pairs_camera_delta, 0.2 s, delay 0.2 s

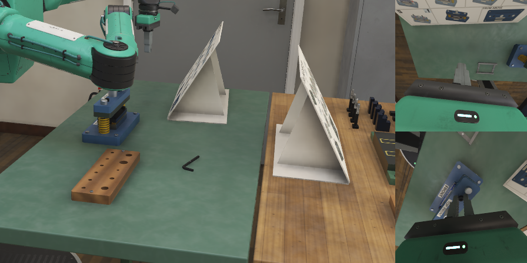R -240 -135 1707, -5 94 33, 80 -16 58, 12. L -174 -289 1973, -5 94 33, -27 31 -91, 0. Base. Camera 582, 5 -94 -34

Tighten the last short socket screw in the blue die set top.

R: position x=-1 y=+0 z=-1 rotation rx=-0.8 ry=+12.8 rz=+5.0 grip=+10 | L: position x=+0 y=+0 z=+0 rotation rx=+0.1 ry=+0.0 rz=+0.0 | base forward=+0 left=+0 turn_left=+0.0
